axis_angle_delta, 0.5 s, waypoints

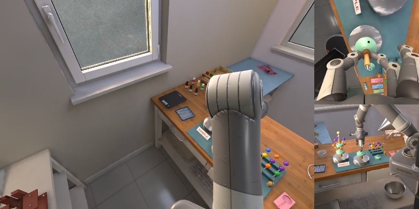R 578 -47 160, 3 -3 -100, 69 -72 4, 21, tips 0 -24 176, 30 94 176, 0 21 178, -30 94 176. Base. Camera 15 189 872, 66 28 -70, 39 -92 0

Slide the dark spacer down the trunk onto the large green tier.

position: 0.0 0.0 0.4; rotation: -0.03 -1.00 -0.08 0.1; gripper: 2.7; thumb: 0.0 -0.4 0.0; index: 0.0 0.0 0.0; middle: 0.0 0.4 0.0; ring: 0.0 0.0 0.0
base: 0.0 0.0 0.0
